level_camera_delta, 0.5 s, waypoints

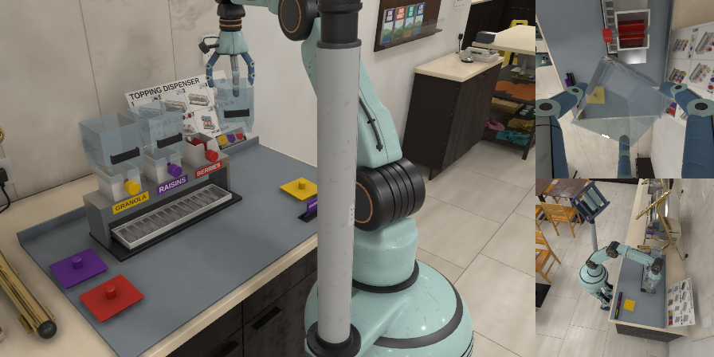R -95 357 1186, 0 100 0, -22 0 98, 110, tips 0 -63 147, 55 31 147, -56 31 147. Base. Camera 698, 1 49 87, 100 -1 0

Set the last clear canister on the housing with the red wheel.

R408448447500447501485t500517500i476488500m524487500
